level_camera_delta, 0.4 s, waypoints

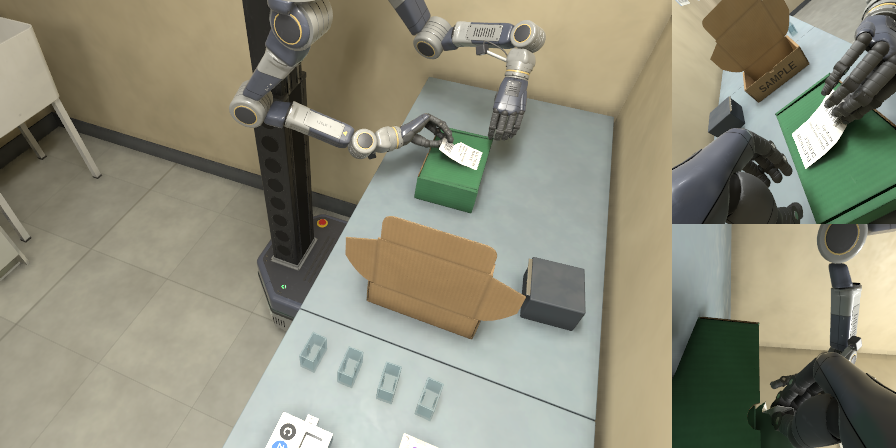R 297 796 1010, 91 32 -26, 38 -44 81, 0, tips 15 42 124, 21 51 125, 4 49 125, -12 45 121, -27 49 109. L 424 768 1027, 0 100 0, 34 0 94, 30, tips 15 -24 124, 21 -70 126, 4 -70 126, -13 -70 121, -27 -72 109. Base. Camera 1783, 0 74 67, 100 0 0

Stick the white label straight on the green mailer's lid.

R500499500500500500500t501505498i500495498m500498499l500501500 L491501489500500500501t500501501i500500500m500500500r500500500l499500500 B500500500
